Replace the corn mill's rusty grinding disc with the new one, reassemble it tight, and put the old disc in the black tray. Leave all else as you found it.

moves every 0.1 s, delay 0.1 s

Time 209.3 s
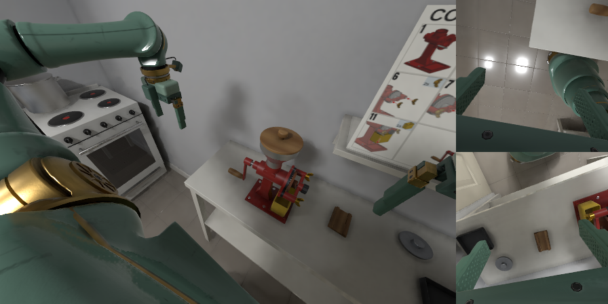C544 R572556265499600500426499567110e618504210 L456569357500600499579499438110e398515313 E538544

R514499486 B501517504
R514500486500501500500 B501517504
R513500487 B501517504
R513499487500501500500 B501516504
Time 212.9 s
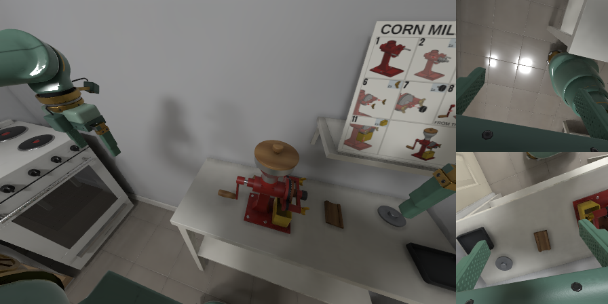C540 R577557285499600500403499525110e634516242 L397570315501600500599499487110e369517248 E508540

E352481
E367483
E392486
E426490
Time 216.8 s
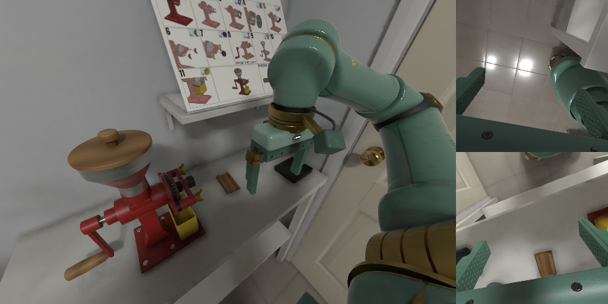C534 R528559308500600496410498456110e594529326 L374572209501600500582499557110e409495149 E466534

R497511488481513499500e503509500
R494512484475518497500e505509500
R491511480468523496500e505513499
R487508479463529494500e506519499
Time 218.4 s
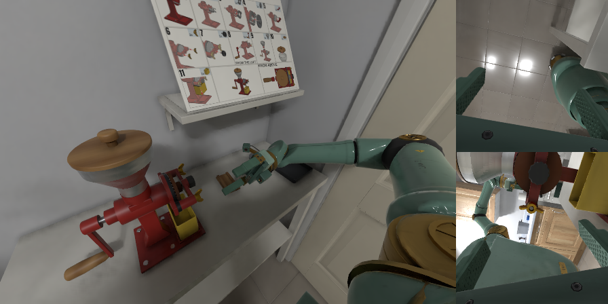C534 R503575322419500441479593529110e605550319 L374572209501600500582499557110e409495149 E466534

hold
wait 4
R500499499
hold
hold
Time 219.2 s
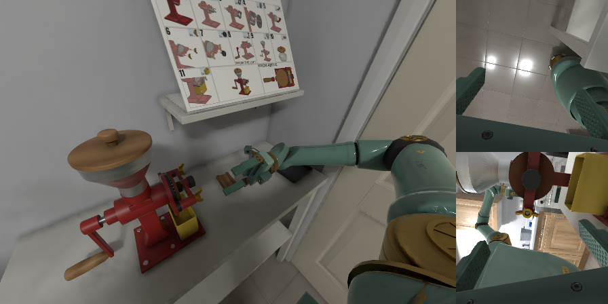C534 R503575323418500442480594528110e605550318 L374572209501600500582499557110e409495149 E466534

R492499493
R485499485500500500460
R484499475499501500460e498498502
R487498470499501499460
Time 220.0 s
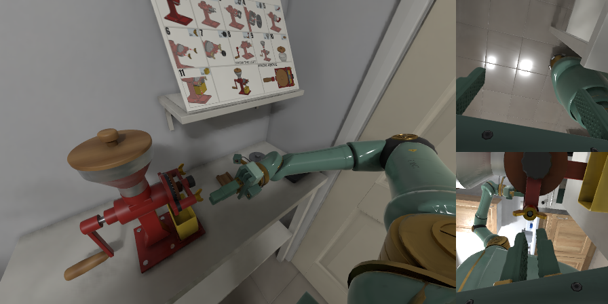C534 R490574307418500443481594527000e602551321 L374572209501600500582499557110e409495149 E466534

R492499493
R498499498
hold
R500500500
hold
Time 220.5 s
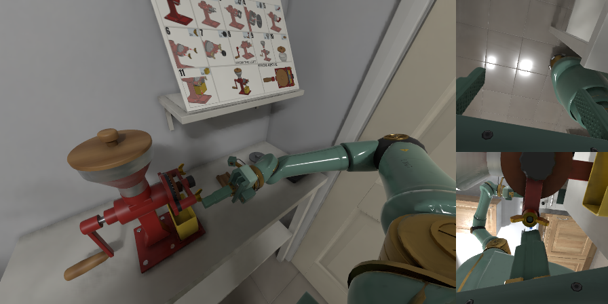C534 R488574306418500443481594528000e600551322 L374572209501600500582499557110e409495149 E466534

hold
R499507501
R496513503
R493513507
R492509512
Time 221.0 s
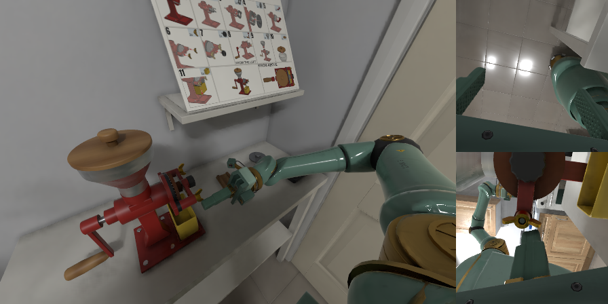C534 R487578307418500443481594527000e598553324 L374572209501600500582499557110e409495149 E466534

R489500517
R486492521
R488487517
R493484510
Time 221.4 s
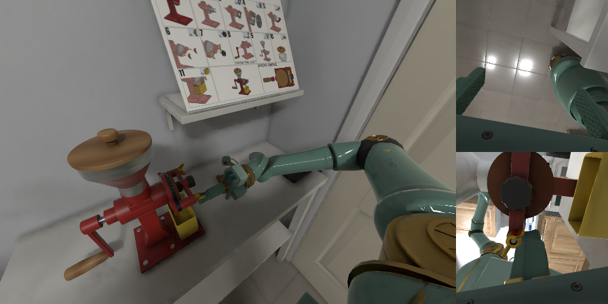C534 R482577314418500443480594528000e592554327 L374572209501600500582499557110e409495149 E466534

R500478500
R505474494
R508479490
R510488486
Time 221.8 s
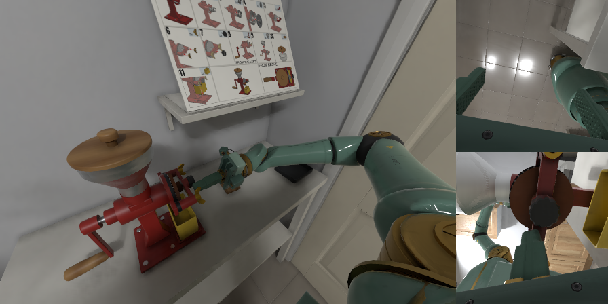C534 R482568314418500443481594528000e596550325 L374572209501600500582499557110e409495149 E466534

R513498482
R515506479e512497491
R512512482
R507516490
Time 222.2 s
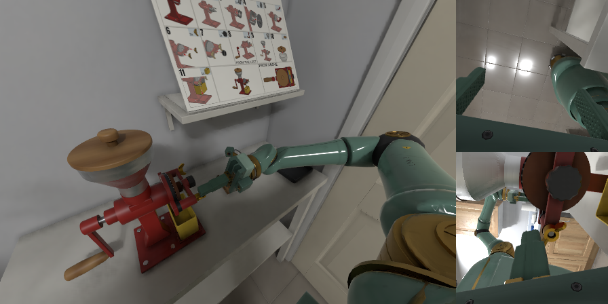C534 R488569306418500443481594528000e601549322 L374572209501600500582499557110e409495149 E466534

R501522499
R496525506
R493521510
R491512513
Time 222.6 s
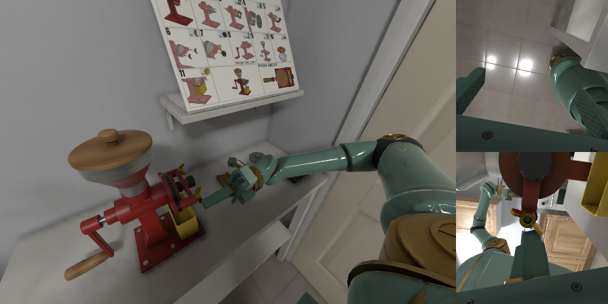C534 R487578307418499443480594527000e598553324 L374572209501600500582499557110e409495149 E466534

R488501517
R486492520
R489487517
R493483510
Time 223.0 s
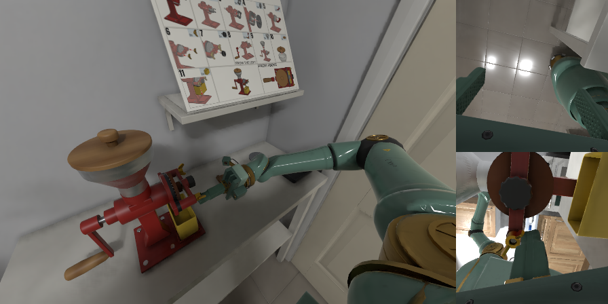C534 R482577314418500443480594528000e592553327 L374572209501600500582499557110e409495149 E466534

R500478501
R505474494
R508478490
R510488486
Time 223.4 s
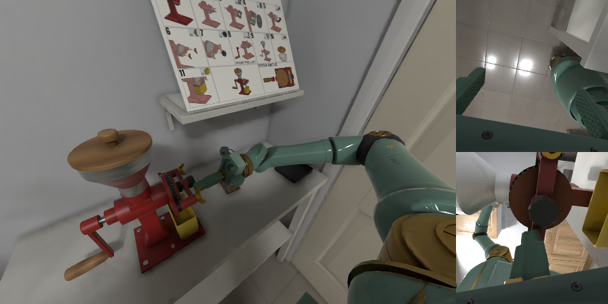C534 R483568314418500443481594528000e596550325 L374572209501600500582499557110e409495149 E466534

R513499482
R515506479
R512511482
R507516489
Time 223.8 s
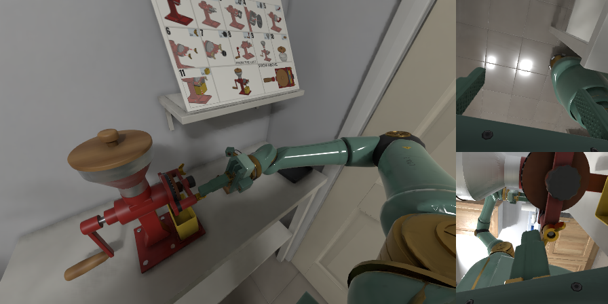C534 R488569307418500443481594528000e601550322 L374572209501600500582499557110e409495149 E466534

R501522499e495505503
R496525506e488505508
R493520510e486506509
R491512513
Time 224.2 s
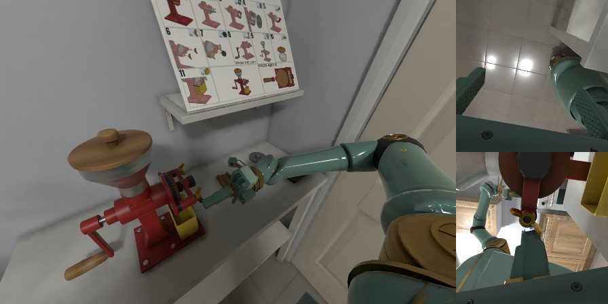C534 R488578307418499443480594527000e598552324 L374572209501600500582499557110e409495149 E466534

R488501518
R486493521500500500500
R489487517
R493483510
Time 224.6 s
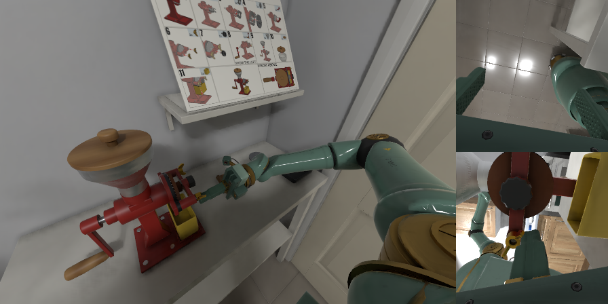C534 R483577314418499443480594527000e592553327 L374572209501600500582499557110e409495149 E466534

R500477501
R505474494
R508479489
R509488486
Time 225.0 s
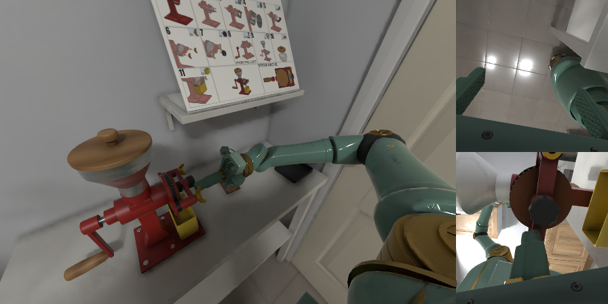C534 R483568314418500443480594528000e596550325 L374572209501600500582499557110e409495149 E466534

R513498482
R515506479
R512512482
R507516490
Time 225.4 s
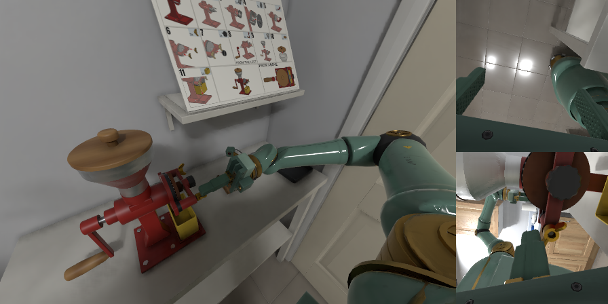C534 R488569307418499443480594528000e601550322 L374572209501600500582499557110e409495149 E466534

R501522499
R496525506
R493520510e487505509
R491511513
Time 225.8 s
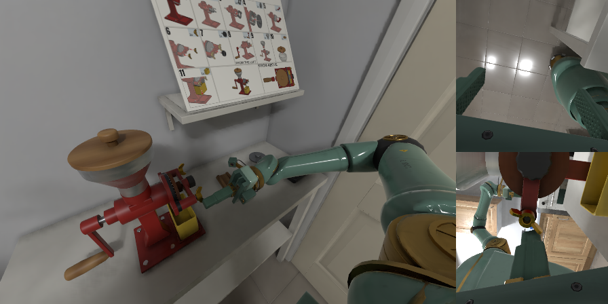C534 R488578307418499443480594527000e598553324 L374572209501600500582499557110e409495149 E466534

R488501517
R486493520
R489488517
R494483510
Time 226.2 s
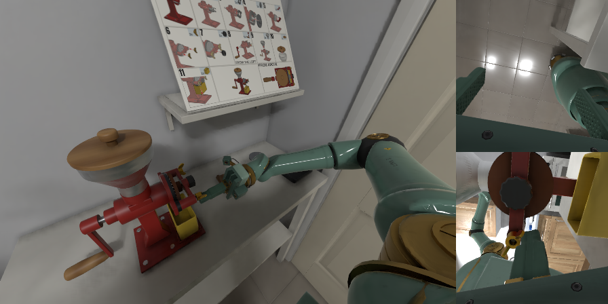C534 R483577314418499443480594527000e593552327 L374571209501600500582499557110e409495149 E466534

R500477501
R504474494
R507479490
R510488486
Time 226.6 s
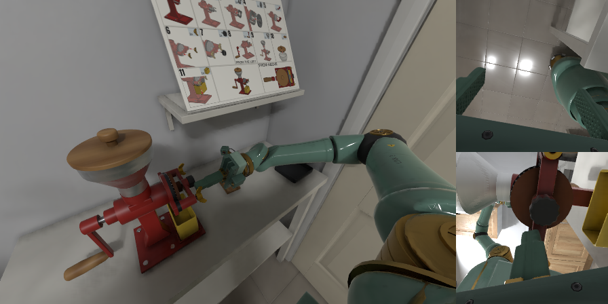C534 R483568314418500443480594528000e596549325 L374571209501600500582499557110e409495149 E466534

R513498482
R515506479
R513512482
R508514489
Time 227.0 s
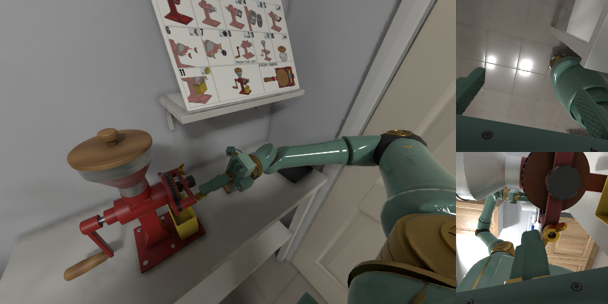C534 R488568307418499443480594528000e602549321 L374572209501600500582499557110e409495149 E466534

R502513497
R499510500
R499505501
R500502500
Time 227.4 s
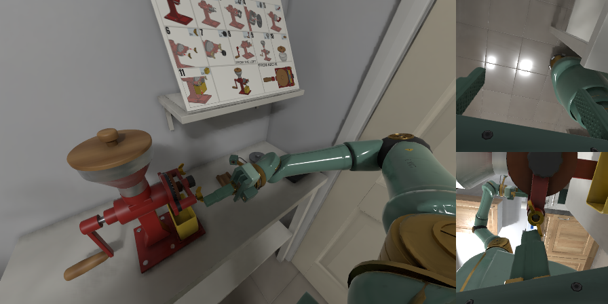C534 R489573306418499443480594527000e601551321 L374572209501600500582499557110e409495149 E466534

hold
hold
R508500505
R513500512500500499532
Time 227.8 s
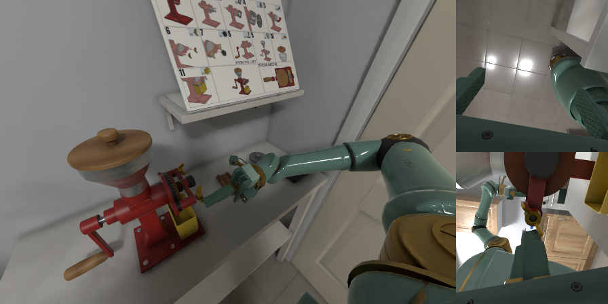C534 R490573306418499443480594527000e602551321 L374572209501600500582499557110e409495149 E466534

R505499518499500499500
R492497519497500498500e488498509
R486498510496500498500e487498510
R487499498497500498500
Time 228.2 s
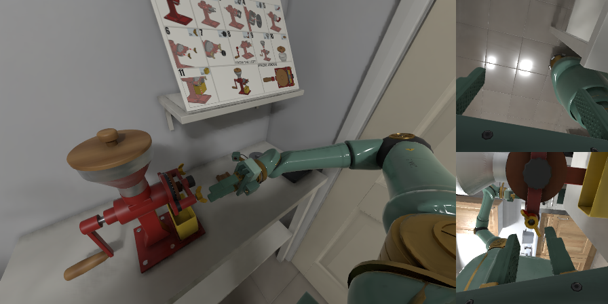C534 R490573313418499443482595525032e599550323 L374572209501600500582499557110e409495149 E466534

R489499492497500498500
R489499491497500498500
R492500494
R496500497
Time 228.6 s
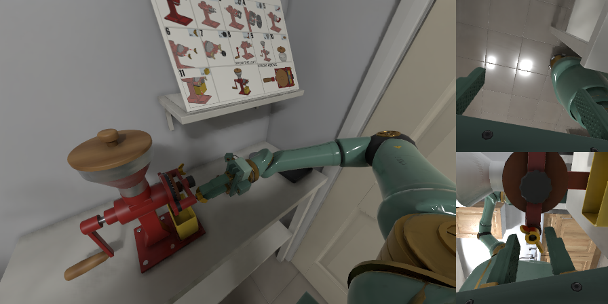C534 R485573310418499443485597520032e596551325 L374572209501600500582499557110e409495149 E466534

hold
hold
R501499500500500500468
hold
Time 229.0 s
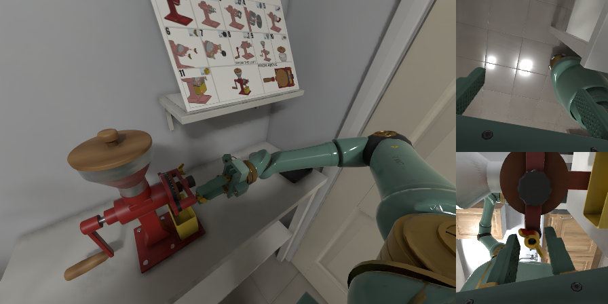C534 R484573310418499443485597520032e596551325 L374572209501600500582499557110e409495149 E466534

R500500499
hold
R500499499502500501500
R500499499515500510500
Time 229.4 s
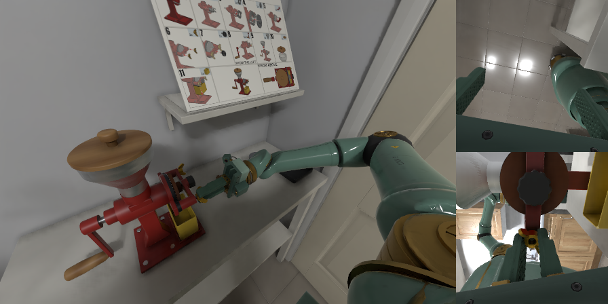C534 R484573310418499443485597521016e596551325 L374572209501600500582499557110e409495149 E466534

R500499499529500520500
R500499499535500525500
R500499499536500526500
R500499499537500526500e501503499
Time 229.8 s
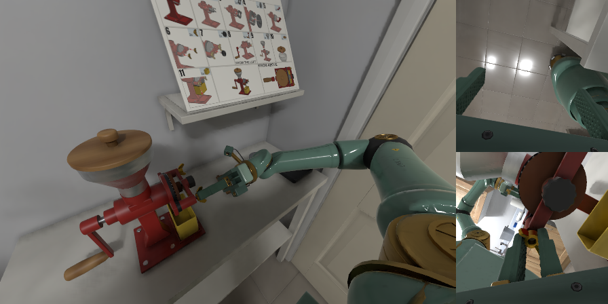C534 R484573310418500443457566562016e597553324 L374572209501600500582499557110e409495149 E466534

R501499499536500526500
R501499499536500526500
R501499500534500524500
R502499501521500515500
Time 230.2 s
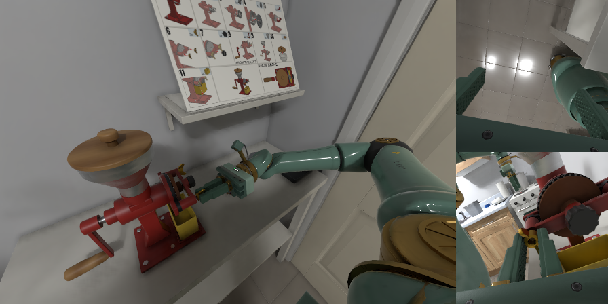C534 R485573310418500443443507582016e598555323 L374572209501600500582499557110e409495149 E466534

R504500502
R503500502501500501500
hold
hold
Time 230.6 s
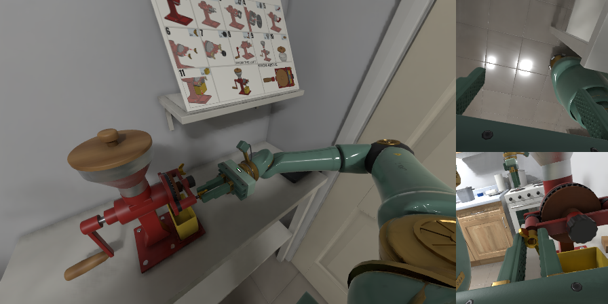C534 R485573311418499443443499582016e598555323 L374572209501600500582499557110e409495149 E466534

R510499506
R518500511500500499500
R517507511502500493500
R509514508503500486500
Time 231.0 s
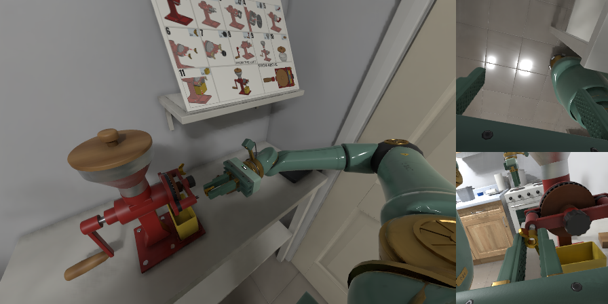C534 R490573314418501443443500582016e600554322 L374572209501600500582499557110e409495149 E466534

R502517504503500482500
R499517502504501481500
R499517501504502481500
R500517502504503481500e496490504
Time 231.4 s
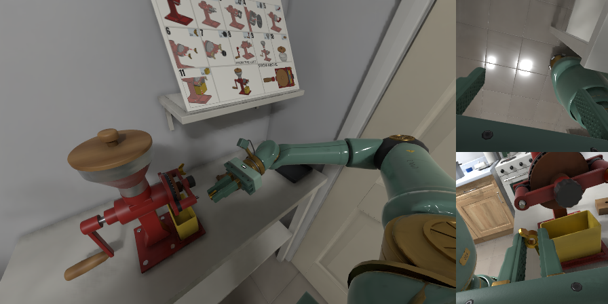C534 R491582315421528445446512583016e601551322 L374572209501600500582499557110e409495149 E466534

R500517503504503481500
R501516504505503481500
R503516504505504481500
R504515504505504482500
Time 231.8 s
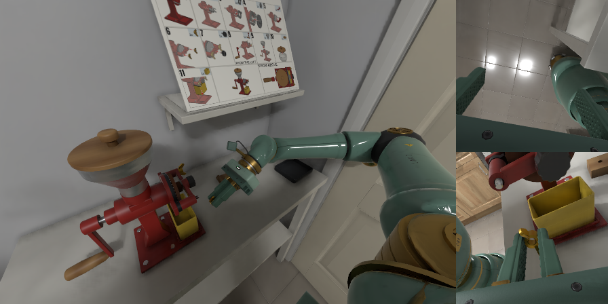C534 R492589317430552451455520587016e598547324 L374572209501600500582499557110e409495149 E466534

R504514505505505482500
R505513506505505482500
R506512506506505482500
R507512506506506482500
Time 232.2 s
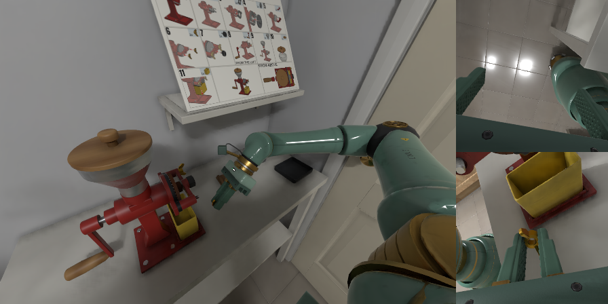C534 R494595319443572461467524591016e595544326 L374572209501600500582499557110e409495149 E466534

R508511507506507482500
R508509508507507483500
R509508509507506483500e486486507
R509507508507507483500
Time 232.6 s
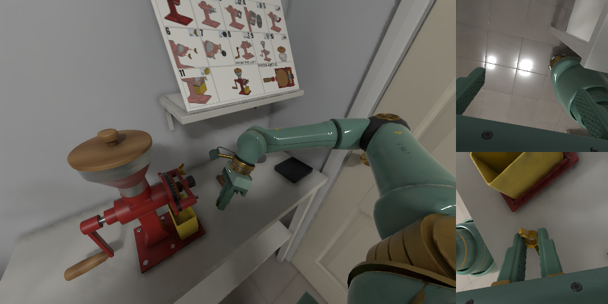C534 R497600323461588473482522596016e589540329 L374572209501600500582500557110e409495149 E466534

R510506509508507483500
R510505509508507483500
R510503509509508484500
R510503509509508485500
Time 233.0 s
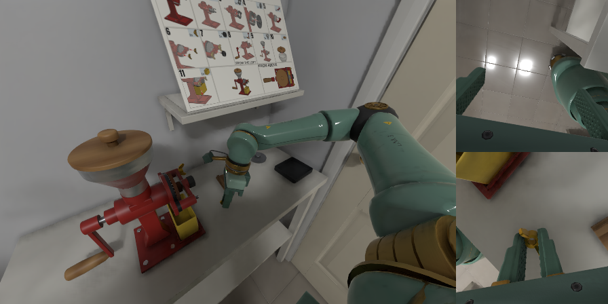C534 R501602327481597487498512599016e582535332 L374572209501600500582499557110e409495149 E466534

R511503509509507485500
R510505509508506487500
R506514505505504491500
R503522502503502496500
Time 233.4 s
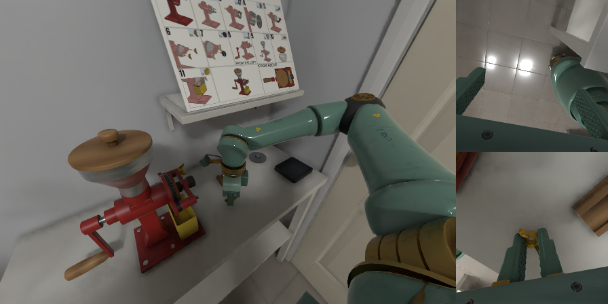C534 R505606330499600499508501600016e575532334 L374572209501600500582499557110e409495149 E466534

R501521500
R500513499500500500500
R501506499
hold
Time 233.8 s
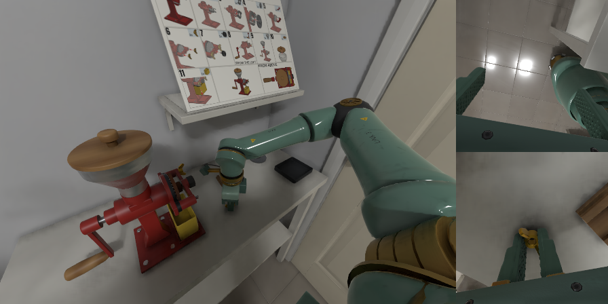C534 R505612331500600500509500600016e574535335 L374572209501600500582499557110e409495149 E466534

hold
R500499499
hold
R500502500
R500504500
hold
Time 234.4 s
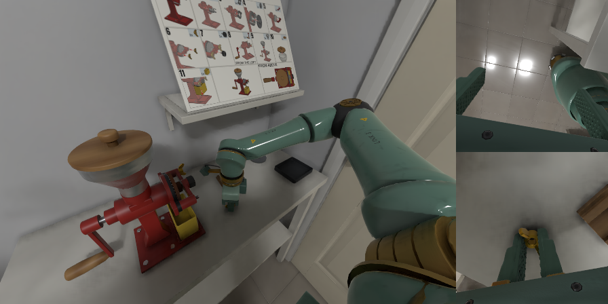C534 R505613331500600500509500600016e574535335 L374572209501600500582499557110e409495149 E466534

hold
R500502499500500500516
hold
hold
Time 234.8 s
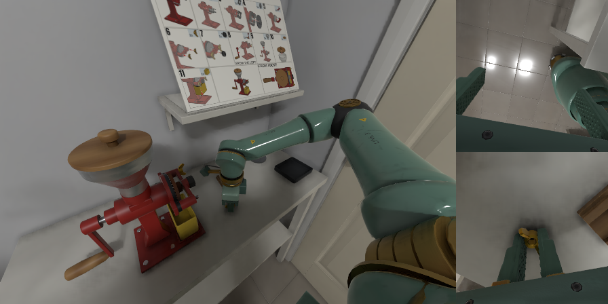C534 R505613331500600500509500600016e573535335 L374572209501600500582499557110e409495149 E466534

hold
R500494500
R500483500
R498475500499501502500
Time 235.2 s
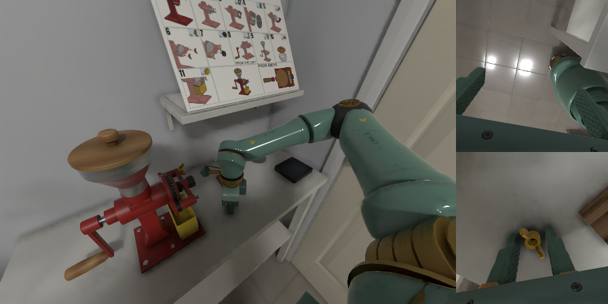C534 R505612330500600500509500600032e574534335 L374572209501600500582499557110e409495149 E466534

R495474499497502505500
R491481497494504508468
R487490497491505512500
R485497497489506514500e513511497
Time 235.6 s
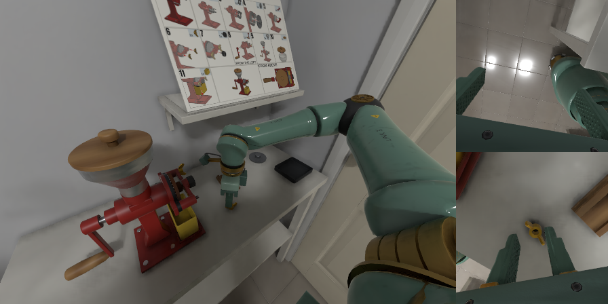C534 R502603330491599494513507599011e579534333 L374572209501600500582499557110e409495149 E466534

R485497497488506515500e514511496
R485495497488506515500
R485494496487506514500
R486494497487506514500
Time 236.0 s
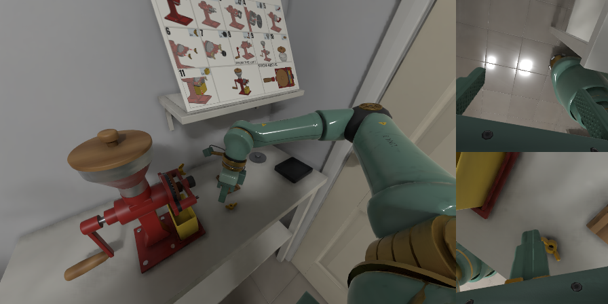C534 R496601329472594481517525595000e583537332 L374572209501600500582499557110e409495149 E466534

R486493498487505514500
R487491498487505514500
R488489499486505513500
R489488500486505513500
